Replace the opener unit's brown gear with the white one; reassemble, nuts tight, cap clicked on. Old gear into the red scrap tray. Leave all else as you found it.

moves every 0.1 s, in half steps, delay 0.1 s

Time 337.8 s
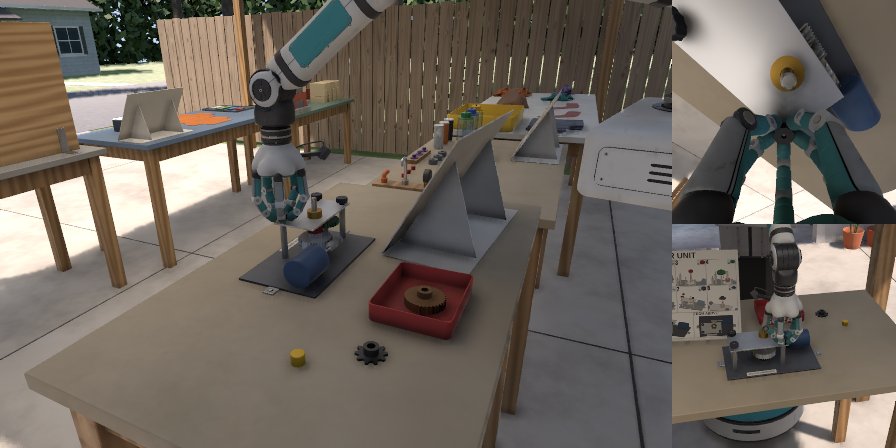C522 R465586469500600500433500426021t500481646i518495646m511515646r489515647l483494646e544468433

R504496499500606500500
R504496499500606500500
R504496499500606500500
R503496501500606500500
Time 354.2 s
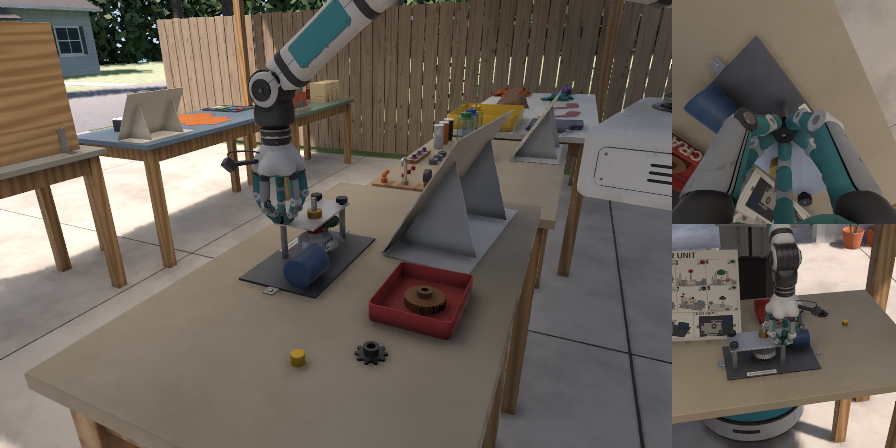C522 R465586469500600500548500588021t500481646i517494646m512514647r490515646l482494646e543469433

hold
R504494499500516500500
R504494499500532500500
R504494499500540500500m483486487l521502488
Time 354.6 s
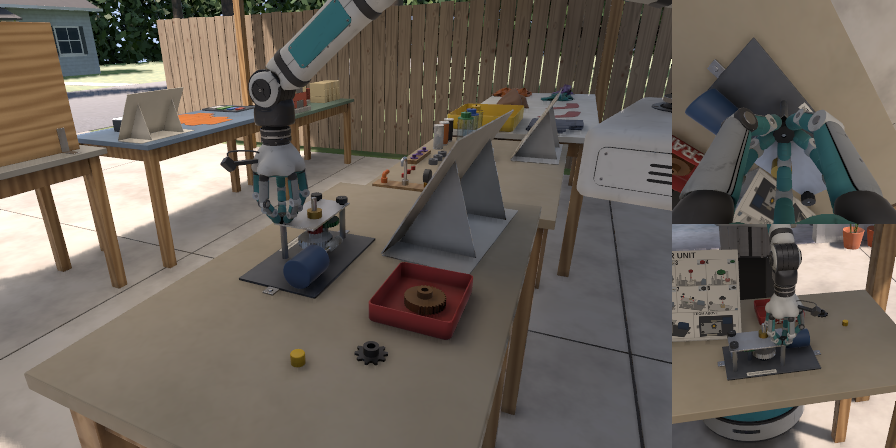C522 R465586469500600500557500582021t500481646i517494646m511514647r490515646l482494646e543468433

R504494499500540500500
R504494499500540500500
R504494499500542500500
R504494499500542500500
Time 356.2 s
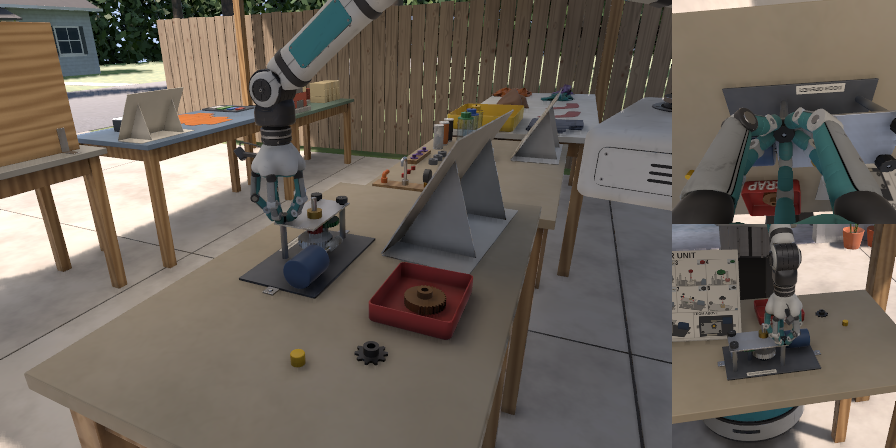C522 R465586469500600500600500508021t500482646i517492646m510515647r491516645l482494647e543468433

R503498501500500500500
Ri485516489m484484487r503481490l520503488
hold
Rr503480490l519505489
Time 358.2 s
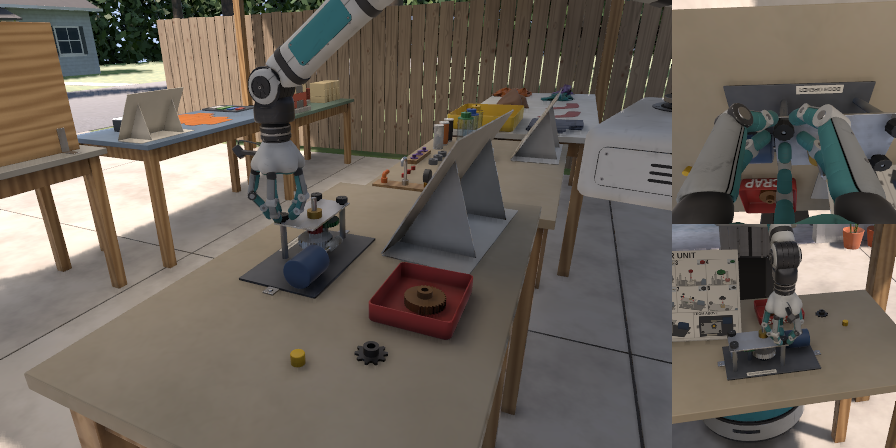C522 R465583469500600500597500523034t500475647i523492647m514520647r486521646l477492646e544466433

R513464484500432500500t500507497i491503496m494492496r505492496l509503496
R521484464500426500500t500502500i499501500m500499500r501498500l502501500
R531502442500420500500t500504499i495502498m497495498r503496498l505502498
R540512427500414500500t500498502i503499502m502503502r498502502l497499502
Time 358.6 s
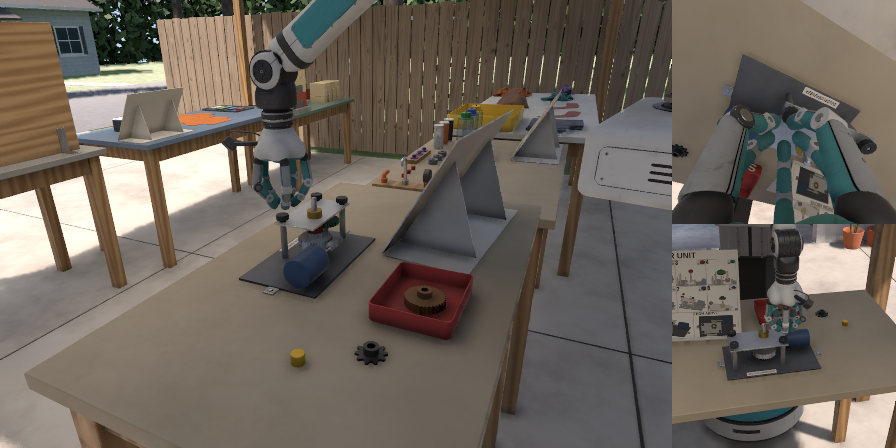C522 R467578464500600500573500568023t500479646i518494645m511515645r489516645l482494645e547459429

R546518418500410500500t500499501
R546522415500406500500l497499502
R546524415500404500500
R548524414500402500500
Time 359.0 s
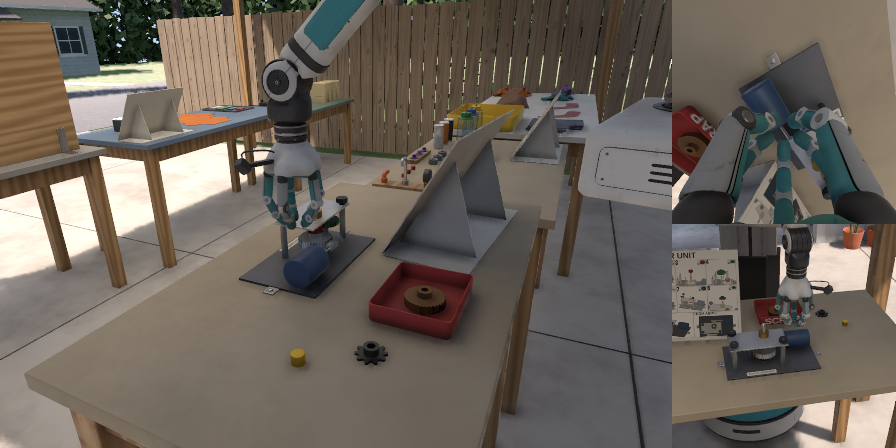C522 R476583446500600501514499599026t500479647i520493646m512517646r487517646l480493646e549451421

R548524414499400498500
R548524414499400498500
R548524414497402499500
R548524414498404501500
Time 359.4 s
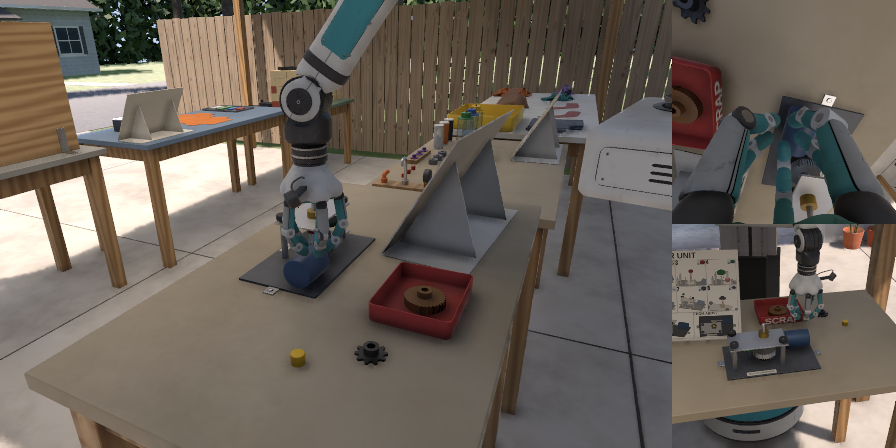C522 R486589428500600500444500583027t500479647i520493646m512517647r487517646l479493647e550447413

R546524415500406500500
R548524414500408500500
R548524414500414500500
R548524414500418500500
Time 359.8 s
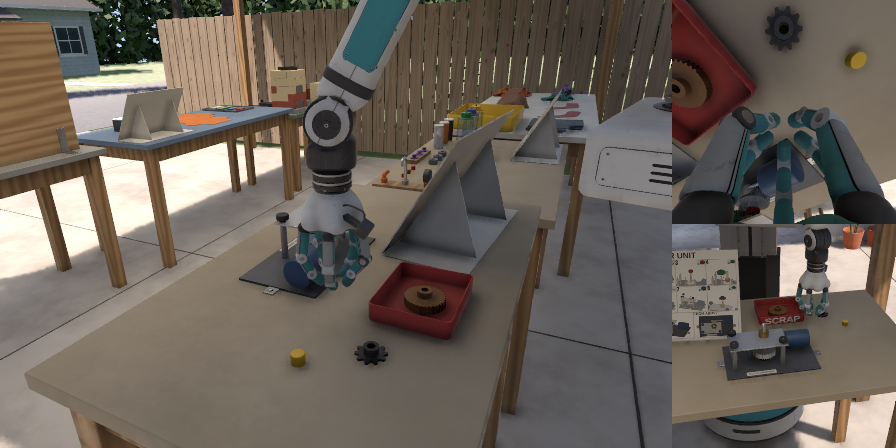C522 R495594409500600500404500529027t500479647i520493646m512517647r487517646l479493647e550445403

R544522419499424498500
R540520427499430498500
R533516441497438499500
R524510457498446501500
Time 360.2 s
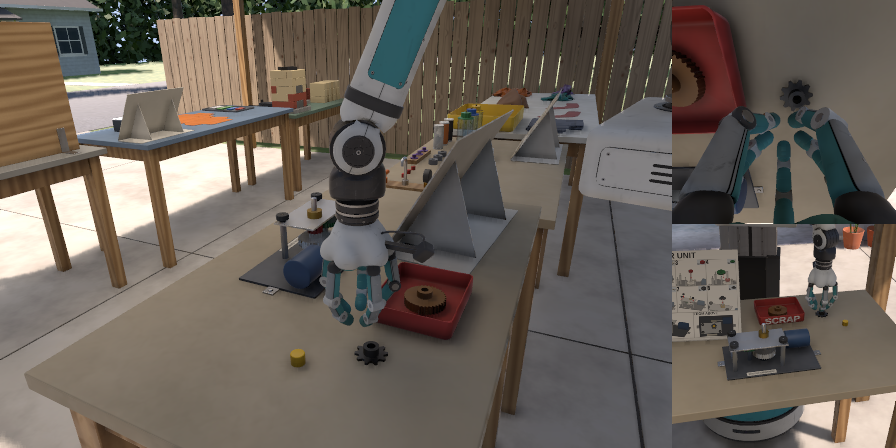C522 R503599392500600501403500475027t500479647i520493646m512517647r487517646l479493647e549445394

R516504477500462500500
hold
hold
R503498501498500501500
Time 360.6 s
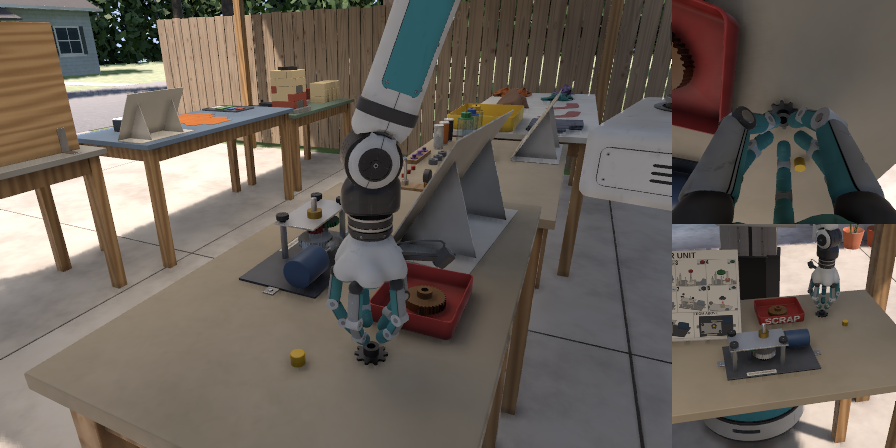C522 R506600388500600500411500454027t500479647i520493646m512517647r487517646l479493647e549445392

hold
R503500501
R504510502
R506518501
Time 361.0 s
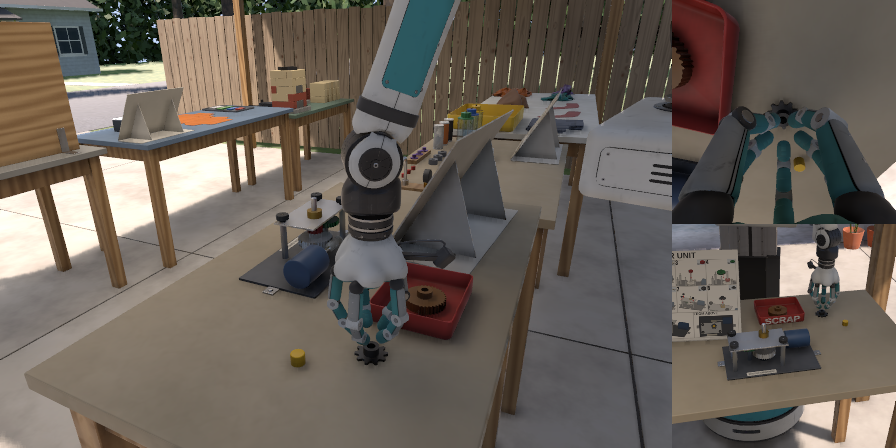C522 R506601388500600500411500454027t500479647i520493646m512517647r487517646l479493647e549446392

R506526501
R503528501
R503522501
R503512501t500502500i499500500m499498500r501499500l502501500
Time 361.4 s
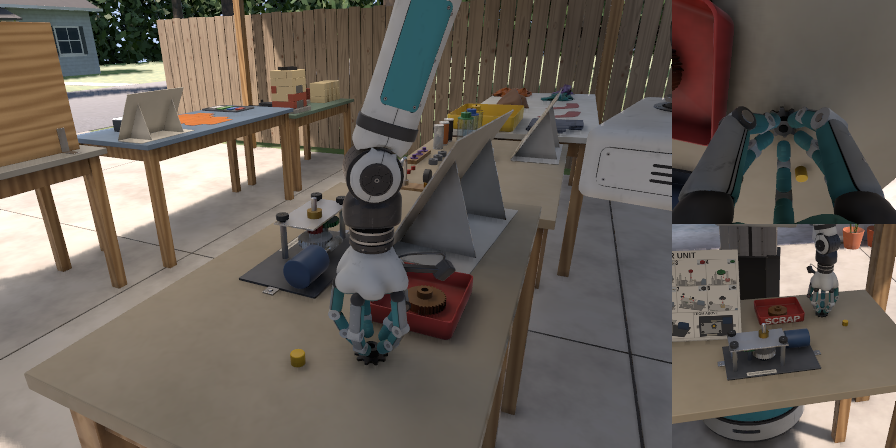C522 R506607388500600500411500454027t500479647i520493646m512517647r487517646l479493647e546450392

R503504501t500505500i496501500m497496500r503497500l505502500
R503502501t500505500r503496500
Rt500505500i496502500m497496500r503496500l505502500
Rt500500499i495502500m500499499r503496500l501500499
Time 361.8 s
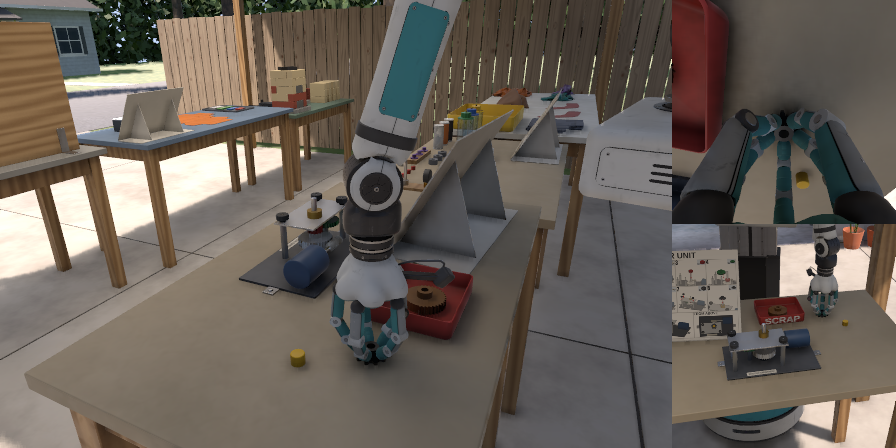C522 R506608388500600500411500454021t500482647i518494647m511515647r489515647l482494647e545451392

Rt500504498i495502498m496495497r503496498l506502497
Rt500509494i489503493m492489492r507491493l513504492
Rt500514493i483505489m488484489r510486489l519506489
Rt500514493i483505489r511486489l519506489
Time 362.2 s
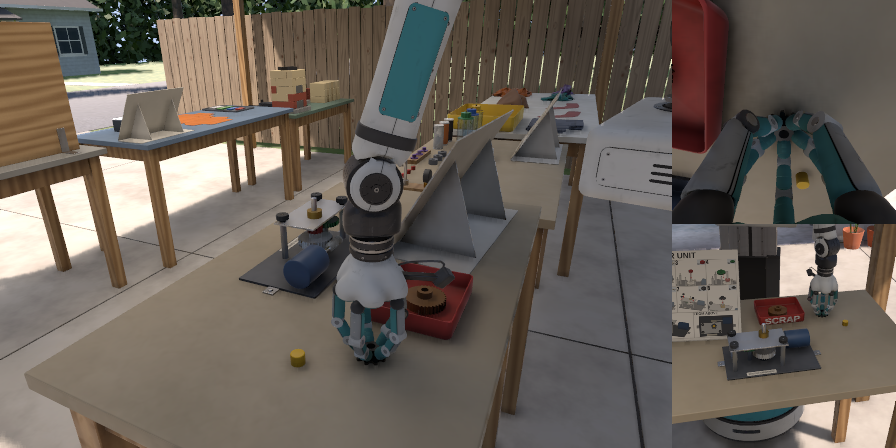C522 R506608388500600500411500454018t500483646i516495646m510513646r490513646l483495646e545451392

Rt500513493r510486490
hold
R503490501
R501478502m488486490
R499464516
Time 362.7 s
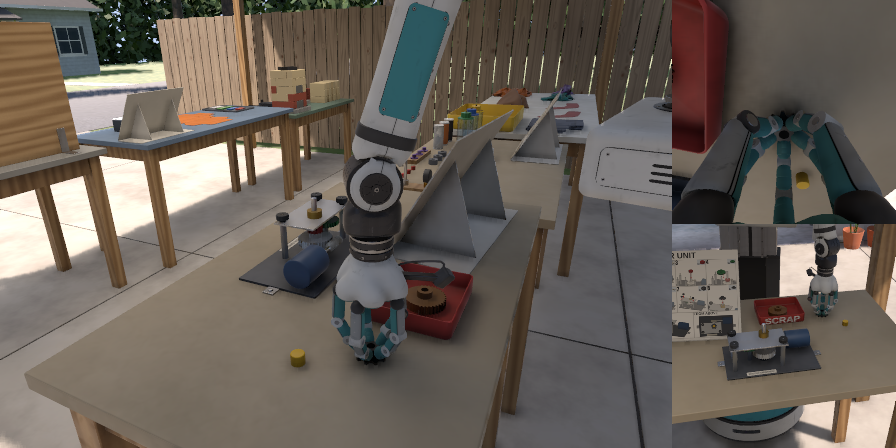C522 R506607388500600500411500454017t500484646i516495646m510513646r490513646l484495646e546450392

R493454536
R486450561
R478452581
R474456590i483503490
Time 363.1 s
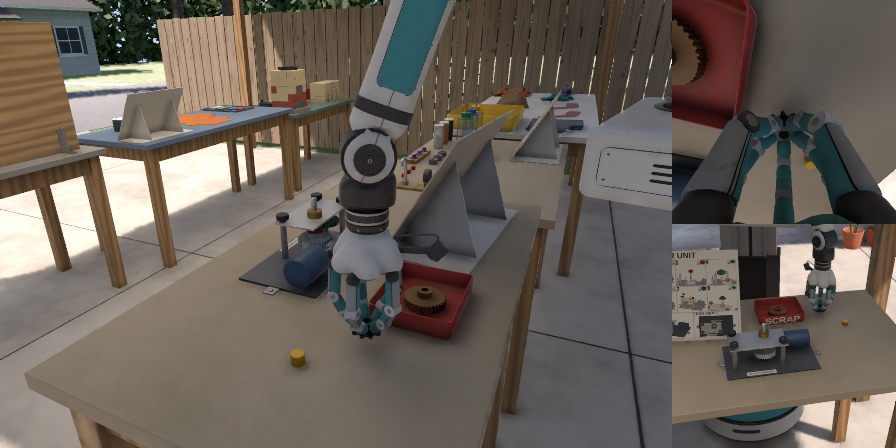C522 R503598398500600500411500454017t500484646i516495646m510513646r490513646l484495646e551444400

R476460592
R476462592
R475462595
R475464595
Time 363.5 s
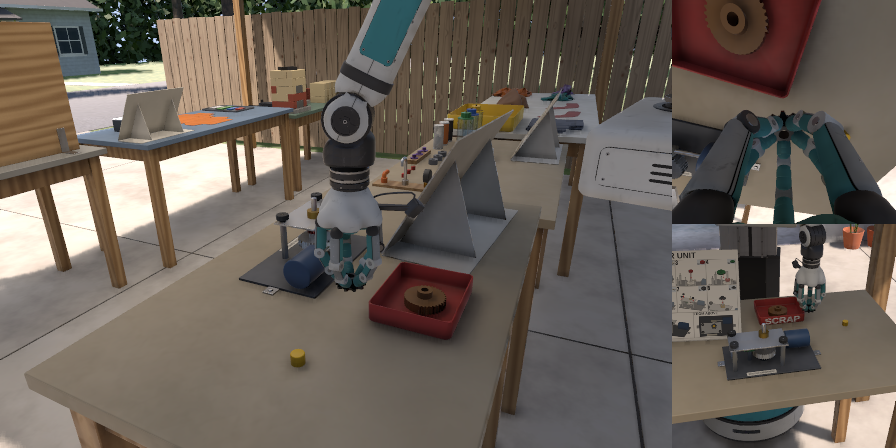C522 R498590417500600499411499454017t500484646i516495646m510513646r490513646l484495646e554441410

R474464593
R474462593
R475462595
R477462593
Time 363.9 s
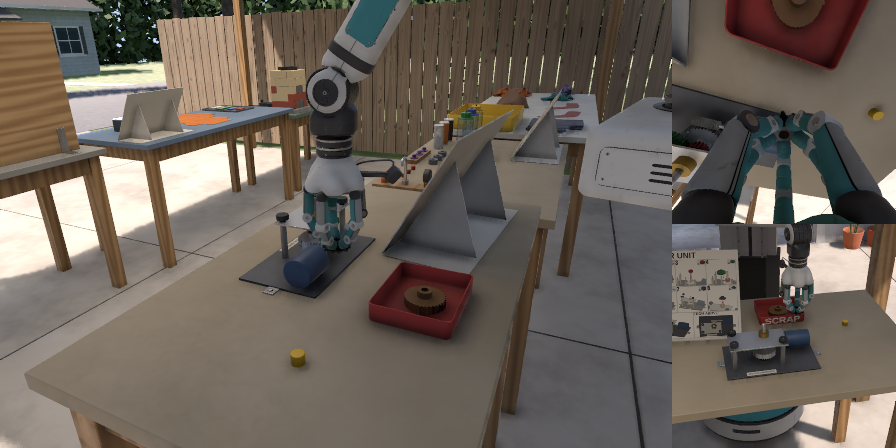C522 R492582438500600499411500454017t500484646i516495646m510513646r490513646l484495646e555442420

R477464593
R475464595
R475464595
R476468589
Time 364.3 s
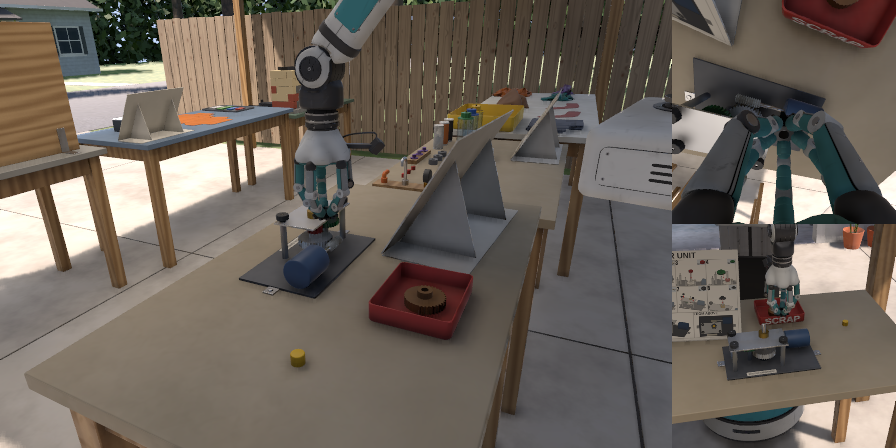C522 R486575458500600499411500454017t500484646i516495646m510513646r490513646l484495646e556445428

R478476581i483502490m488487490r511486489
R484488565501498502500
R491500543
R496504522
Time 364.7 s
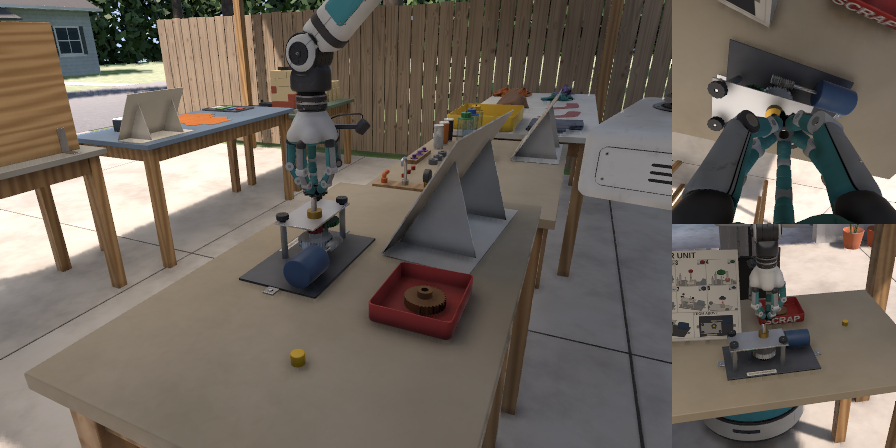C522 R482571473500600499412499453017t500484646i516495646m510513646r490513646l484495646e555450434

hold
R503498501
R504498499
hold
